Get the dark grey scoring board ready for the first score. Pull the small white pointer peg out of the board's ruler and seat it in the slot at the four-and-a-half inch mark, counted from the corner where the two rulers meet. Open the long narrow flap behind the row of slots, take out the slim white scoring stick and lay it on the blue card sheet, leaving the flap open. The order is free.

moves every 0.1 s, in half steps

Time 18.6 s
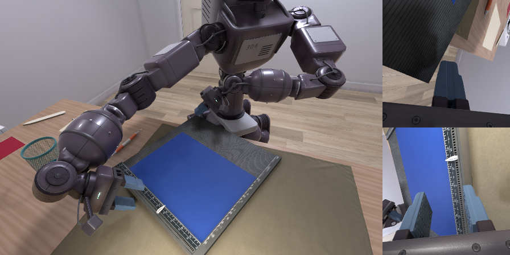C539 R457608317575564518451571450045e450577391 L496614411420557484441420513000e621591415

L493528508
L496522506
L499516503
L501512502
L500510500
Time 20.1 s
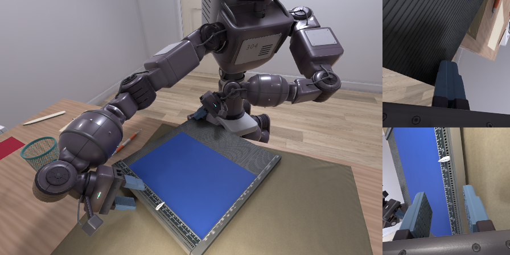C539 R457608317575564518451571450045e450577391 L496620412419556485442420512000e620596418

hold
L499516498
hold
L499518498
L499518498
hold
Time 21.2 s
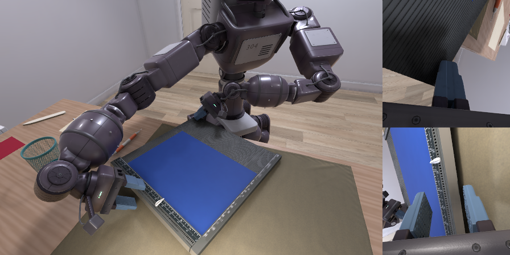C539 R458609318574564518451571449045e449577392 L496620412419556485442419513000e620597418

R514520516
R514522516500498500500
R512520512
R509514509500500500500
R506510504
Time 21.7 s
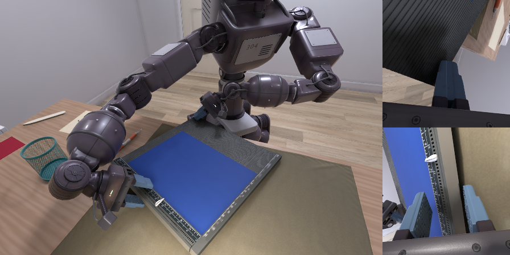C539 R461613321574565518451570449045e445580398 L496620412419556485442420513000e620597418

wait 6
R499502498
hold
hold
hold
R500504500
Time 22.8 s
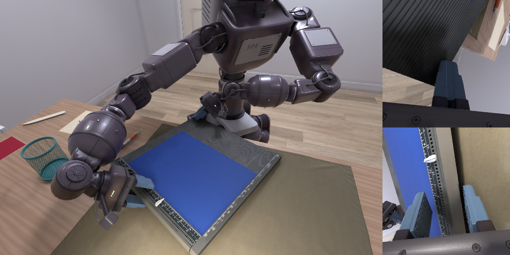C539 R462614321574565518450570449045e444581398 L496620412419556485442420513000e620596418

R502506499500500500483
R502506499
hold
hold
hold
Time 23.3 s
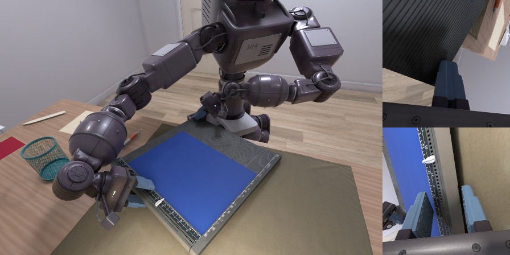C539 R462614321574565518450570449035e444581398 L496620412419556485442420513000e620596418

hold
hold
R497502499497500503500
R497502497493500508500
R497502497488500512504
R494502496483500517500
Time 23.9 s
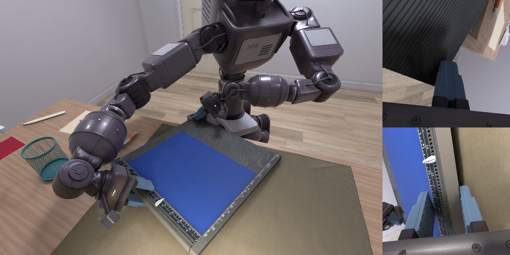C539 R462614321572567516449568447036e443581399 L496620412419556485442420513000e620596418

R494502496482500519500
R494502496481500520490
R494500496481500520500e471474527
R497500497482500519500 Le497498499
R497500497487500515500
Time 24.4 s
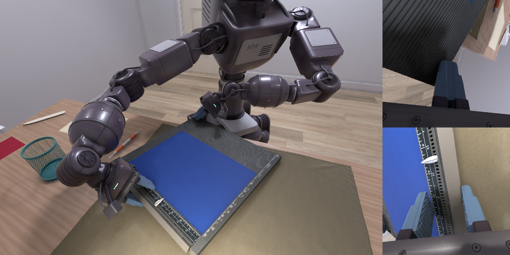C539 R461614320562578506440552439040e437576404 L496620412419556485442419513000e620596418

hold
hold
hold
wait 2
R497504499499500503516
hold
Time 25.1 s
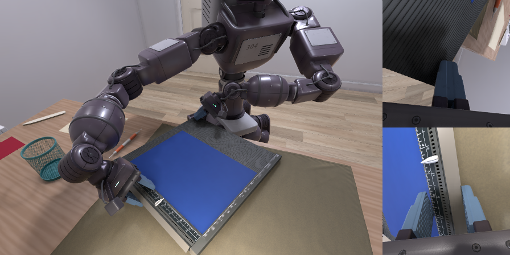C539 R461613320560580504439549438040e437575405 L496620412419556485442420513000e620596418

hold
hold
hold
R499500498
R499494498499500503500
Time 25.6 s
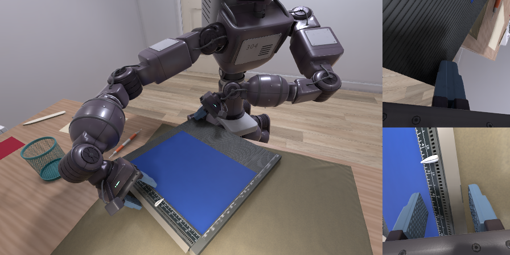C539 R461614320560580504439549438056e436575405 L496620412419556485442420513000e620596418

R500482500495500504500
R497476499492500506500
R497476499491500509500
R497482497488502512500
R500486500487502515500
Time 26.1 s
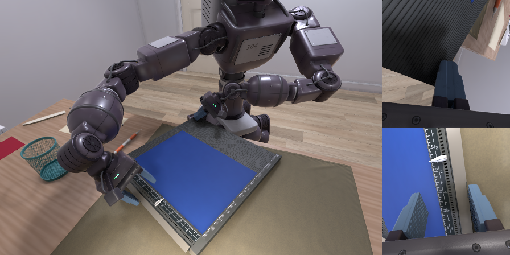C539 R461609320554584498435540435056e434571408 L496620412419556485442419513000e620596418

R502486504486500513500
R505488506488500512500
R506490508490500511500
R507492510493500508500
R508496507498500505500 L499508498
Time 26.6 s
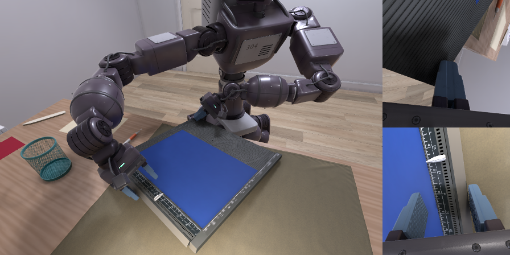C539 R462606322545589489432526432057e430565413 L496621413419557485441420513000e620596418

R503500501502500504500 L499504498
R502502495510498507500 L499500498
R499504489516494510500 L499498498
R502504486520492515500 L501498497
R502508486521492517500 L501498497
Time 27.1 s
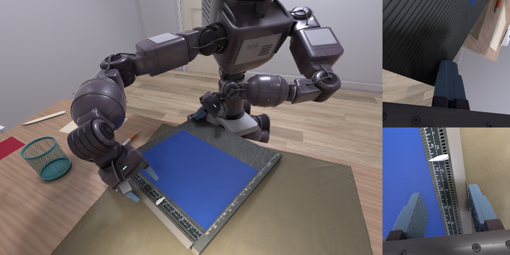C539 R462606320539592497432526432056e433565407 L496620412419557484441420513000e620595417

R503512488521494517500 L501506497
R504518489521494517500 L499510498
R506516493518492516500 L499506498
R505516496518492516500
R504516498515494513500 L499496498
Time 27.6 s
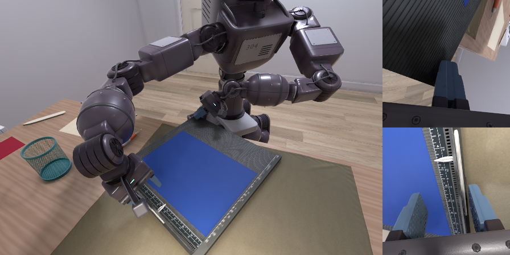C539 R463609318525596515432529433056e442568397 L496619412419557484441420512000e620595417

R504518500510496508500 L501484497
R503518501506498504500 L511460499
R502516504 L525432502e523456483
R503512501 L553426504e549452482
R503510501 L580438502e578460488
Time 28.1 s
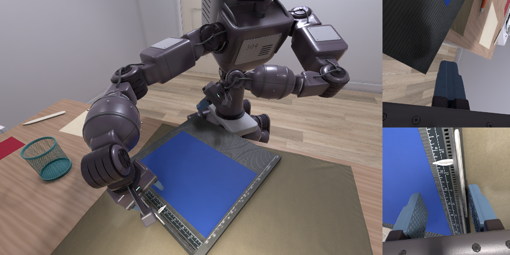C539 R464613318521596521432530433056e445570395 L501608412420557484441421513000e625588414

L588458504e585476498
L572472502e570482503
L542484505
R498502501 L519494502
L506500499500500500500
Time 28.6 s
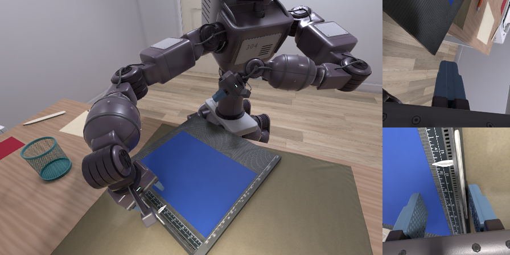C539 R464613319521596521432529433056e445571395 L516601413420557484441420513000e639584414

R500502500 L499502498
hold
hold
hold
R487500486505500496500
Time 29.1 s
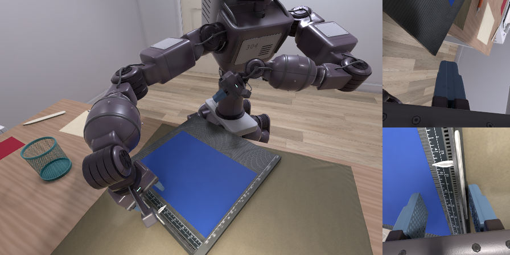C539 R464613319521596521432530433056e445571395 L515601413420557484441421513000e639584414

R475498474509500491500
R471498467512500488500
R479500474510498489500
R489498485507498492500
R496500495504500498500
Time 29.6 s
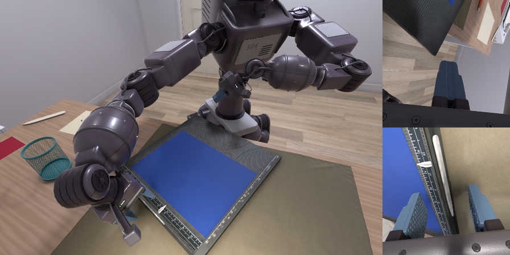C539 R458613313529591528435541435056e455572386 L515601413420557484441421513000e639584414

hold
hold
hold
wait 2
R498500501
hold
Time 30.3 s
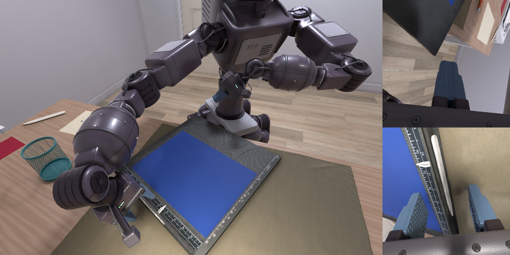C539 R458613313529591529435541436056e456572386 L515601413420557484441420513000e639584414

hold
hold
R504502505497500503500
R512502512492500506500
R519502522491500509500
R524502528491500509500
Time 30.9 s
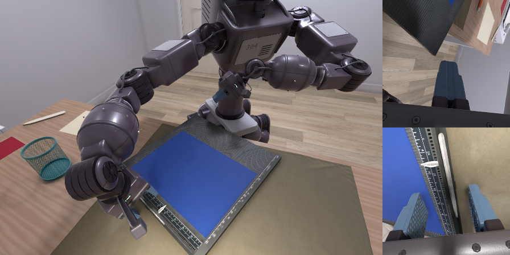C539 R461613316524594524433534434056e450572390 L515601413420557484441420513000e639584414

R526508528493500508500
R522510523494500505500
R516510515
R508508507498500501500
hold
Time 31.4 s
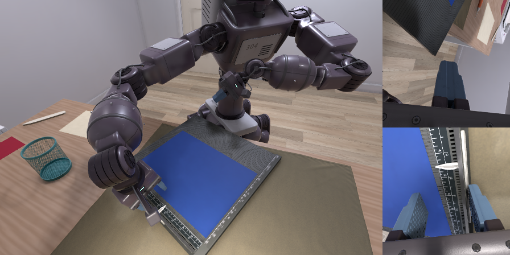C539 R465615320521596520432529433056e444572396 L515601413420557484441420513000e639584415

hold
hold
R501506502
R503510503
R504510505
R501506502
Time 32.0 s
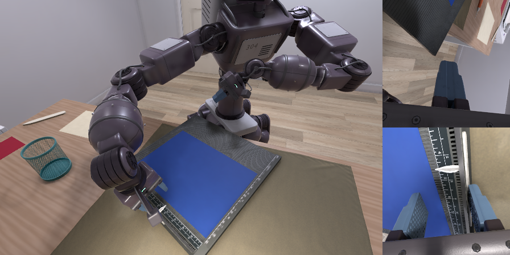C539 R466617320521596520432529433056e443572397 L515601413420557484441420513000e639584414

R498504501
R497506497
R498508496
R498510496
hold
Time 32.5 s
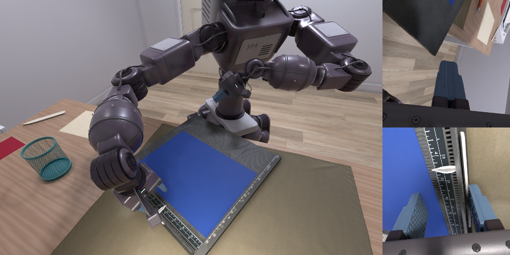C539 R465617320521596520432529433056e444573396 L515601413420557484441420513000e639584415

R500508500
hold
hold
hold
hold
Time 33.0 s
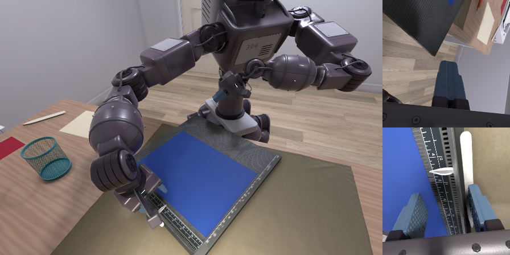C539 R465618320521596520432529433056e444573396 L515601413420557484441420513000e639584414

R503500503
R508498507
R506500508
R502506504
R499506498
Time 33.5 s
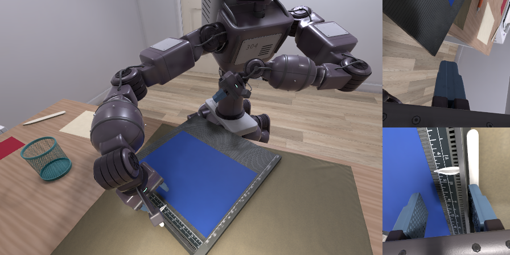C539 R466618321521596520432529433056e443573397 L515601413420557484441420513000e639584415

R497504495
R494506492
R490506489
R488504488
R487502486
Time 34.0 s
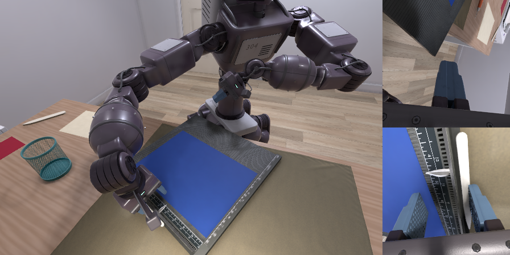C539 R464619319521596520432529433056e445574396 L515601413420557484441420513000e639584415

R488500488
R488500488
R489502490
R493500490
hold
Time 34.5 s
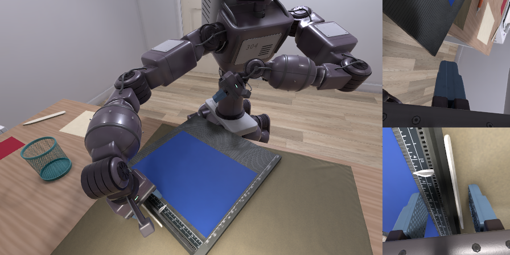C539 R461619316521596520432529433056e447574393 L515601413420557484441420513000e639584414

hold
hold
R501492502
R504484505
R510482513e486482509
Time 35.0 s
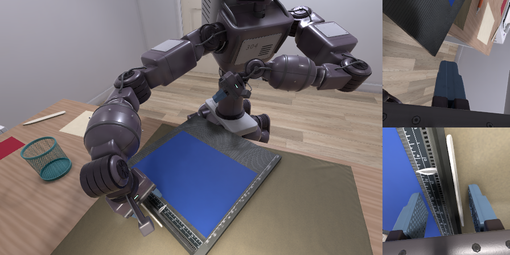C539 R462617317521596520432529433056e447573394 L515601413420557484441420513000e639584414

R517486518
R518494520
R517500517
R510504511
R507504506
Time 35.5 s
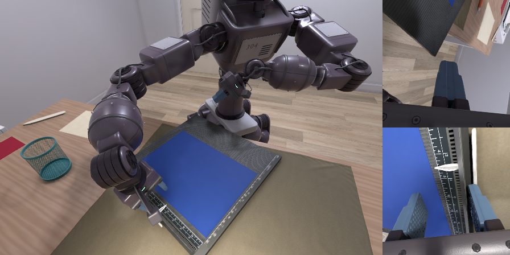C539 R466616320521596520432529433056e443571397 L515601413420557484441420513000e639584415

hold
hold
hold
hold
R501500502
R503502503
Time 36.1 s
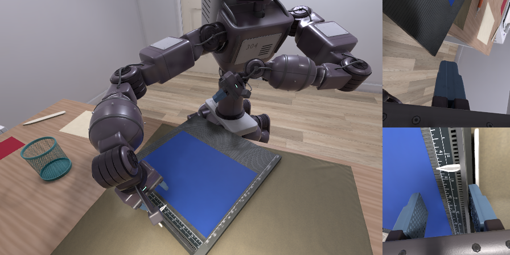C539 R466616321521596520432529433056e443571397 L515601413420557484441420513000e639584415

R503506503
R501508502
R500512500
R500514500
R497516499
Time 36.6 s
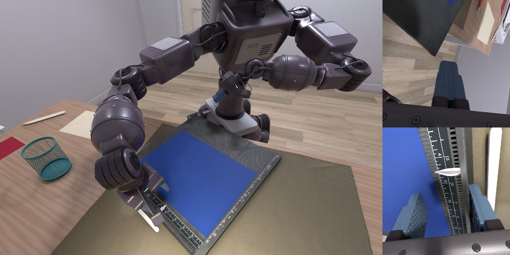C539 R466618321521596520432529433056e443572397 L515601413420557484441420513000e639584415

R496504495
R493500494 L501498502
R491502491
R488502488
R488502488
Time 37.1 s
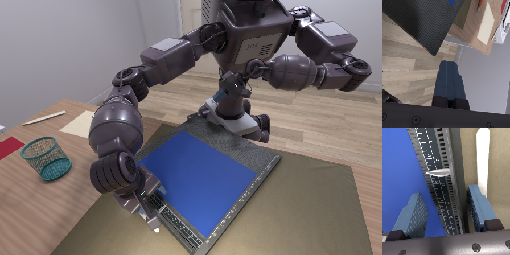C539 R464619319521596520432529433056e444573396 L516601413420557484441420513000e639584415

R488502488
R491500491
hold
hold
hold
R499494498499500503466
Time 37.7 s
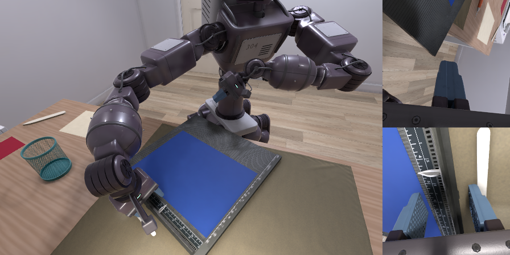C539 R463619318521596520432529433056e446573394 L516601413420557484441420513000e639584415

R499484498497500503500
R499470498491500509500
R497464495484500514500
R488470484482500519500
R478484473482500519500
